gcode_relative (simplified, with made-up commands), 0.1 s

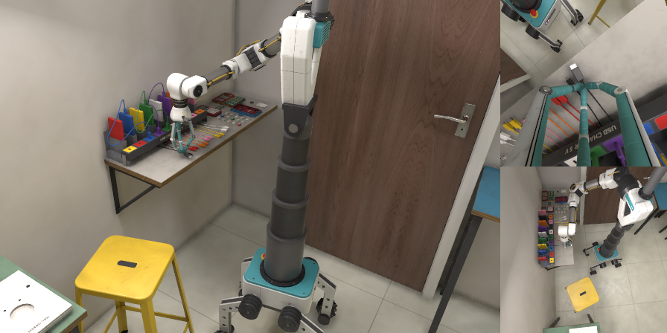R 495 -64 850, 0 0 -100, 98 21 0, 0, tips 0 -5 200, 7 5 201, -4 3 200. Base. Camera -278 1327 1737, 27 -81 -52, -94 -34 4

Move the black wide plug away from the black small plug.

G91 G1 X6.0 Y10.6 Z0.1 A0.1 B0.0 C-1.9 S0.0
